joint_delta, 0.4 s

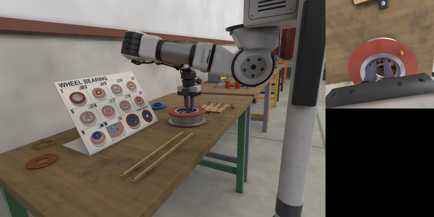R joints -21 104 99 120 83 75 -8, 571 -264 59, 1 -1 -100, -100 0 -1, 19. Torso joints 625. Base. Camera 127 597 324, 56 -79 -25, -82 -56 -7

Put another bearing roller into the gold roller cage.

R536519469481464521483504 B500500500
